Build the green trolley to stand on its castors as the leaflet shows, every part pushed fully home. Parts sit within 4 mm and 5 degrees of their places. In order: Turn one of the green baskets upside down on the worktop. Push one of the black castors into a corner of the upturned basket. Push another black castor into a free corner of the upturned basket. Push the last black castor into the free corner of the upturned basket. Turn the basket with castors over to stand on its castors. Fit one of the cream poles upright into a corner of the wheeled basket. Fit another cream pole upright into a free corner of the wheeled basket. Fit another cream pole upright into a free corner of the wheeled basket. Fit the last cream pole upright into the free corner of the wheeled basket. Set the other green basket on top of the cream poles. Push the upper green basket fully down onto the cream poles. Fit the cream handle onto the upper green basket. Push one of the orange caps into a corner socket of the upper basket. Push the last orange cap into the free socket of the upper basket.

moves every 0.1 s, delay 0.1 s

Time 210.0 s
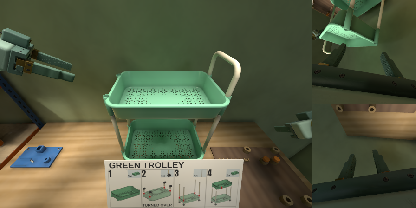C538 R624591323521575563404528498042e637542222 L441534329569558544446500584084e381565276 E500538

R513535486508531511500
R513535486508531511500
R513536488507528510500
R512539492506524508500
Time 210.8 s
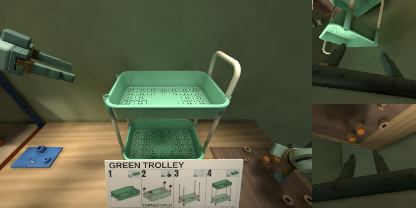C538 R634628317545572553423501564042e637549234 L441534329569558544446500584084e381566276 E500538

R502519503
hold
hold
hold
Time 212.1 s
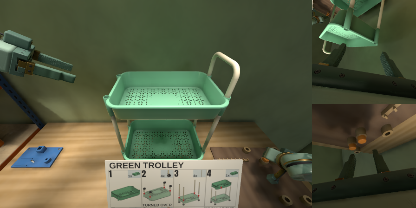C538 R635634318544572553423501564042e637549238 L441535329569558544446500584084e381566276 E500538

R500498501
hold
hold
hold
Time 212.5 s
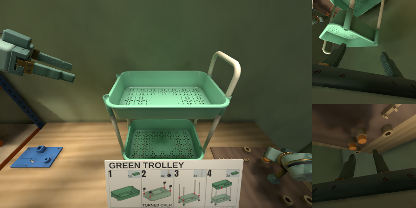C538 R635633318544572553423500564042e637548239 L441534329569558544446500584084e381566276 E500538

R500501501
R503510504
R506519507
R507523508
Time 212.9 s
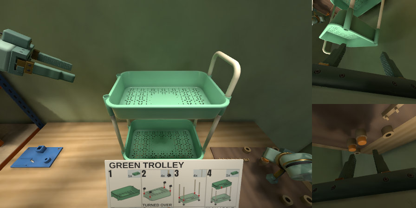C538 R636636319544572553423500564042e636548241 L441535329569558544446500584084e381566276 E500538

R507521508e495509517
R505517506e496510511
R504513504
R502507502
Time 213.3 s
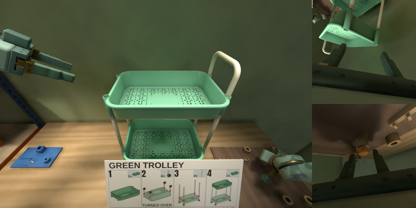C538 R639645323544572553423501564042e634552249 L441535329569558544446500584084e381566276 E500538

hold
hold
R500499500500500500460
R500500500500500500460
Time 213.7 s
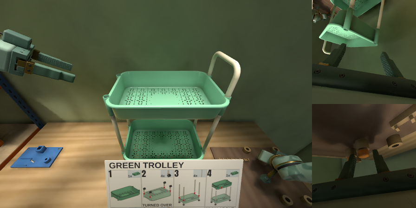C538 R639646323544572553423500564042e634552250 L441535329569558544446500584084e381566276 E500538

R500500500500500500460
hold
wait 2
R500487500
R500474500e507496477
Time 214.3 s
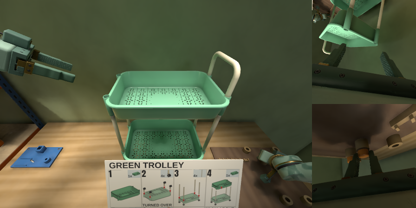C538 R639645323544572553423501564024e634551248 L441535329569558544446500584084e381566276 E500538

R500464499
R500458500
R498450502501499500500
R495446503501498500500
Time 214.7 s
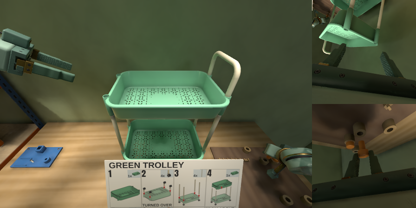C538 R639631323544572553423500564024e636549240 L441534329569558544446500584084e381566276 E500538

R491443504500497500500
R486442506500496500500
R481442508500494500500
R478443510500493499500
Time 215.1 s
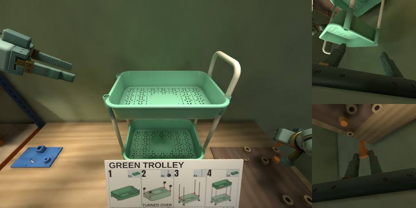C538 R635608324541572555420500560024e638546230 L441534329569558544446500584084e381566276 E500538

R476443511500492499500
R475442511500492500500
R475442511500492500500
R474442511500492500500
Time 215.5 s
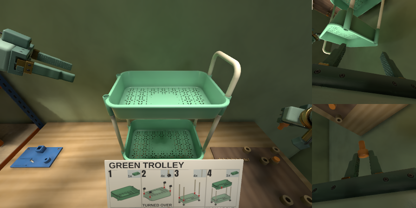C538 R625583329535572560414500550024e638544231 L441534329569558544446500584084e381566276 E500538

R474442511500492500500
R474442511500492500500
R475442511500492500500e493479525
R475442511500492500500e491474526
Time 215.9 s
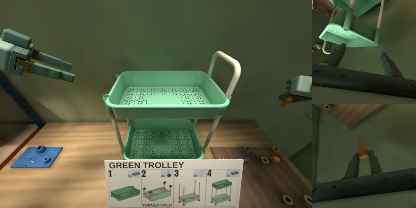C538 R614559333528572564408500539024e636539240 L441534329569558544446500584084e381566276 E500538

R474442510500492500500
R473444510500492500500
R470445511500491500500
R465449511501490500500
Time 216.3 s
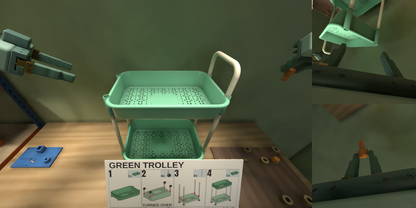C538 R603534338519572566404500528024e632528252 L441534329569558544446500584084e381566276 E500538

R457456511501489500500
R449464511501487500500
R443475511501486500500
R439485511500486500500
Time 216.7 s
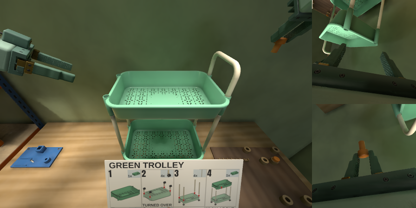C538 R585515343508572569401501511024e623516263 L441535329569558544446500584084e381566276 E500538

R437493510500486500500
R435498509501486501500
R436500509501487501500
R436502510500487501500
